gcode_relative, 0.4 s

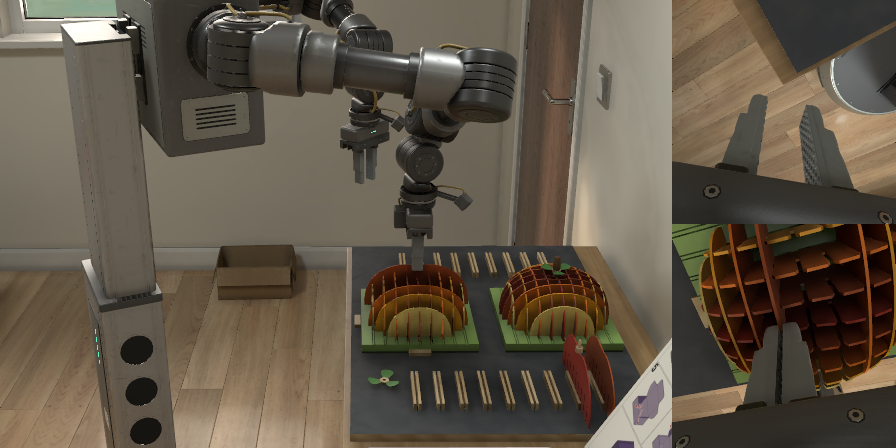R 401 -238 133, 0 0 -100, -41 -91 0, 1. L 453 115 185, 0 0 -100, -92 -40 0, 26. Base. Camera -353 -1663 888, 35 85 -39, 92 -39 -2

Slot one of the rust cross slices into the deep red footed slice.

T1 G91 G1 X0.0 Y0.0 Z0.0 A0.0 B0.0 C0.0 S13.3
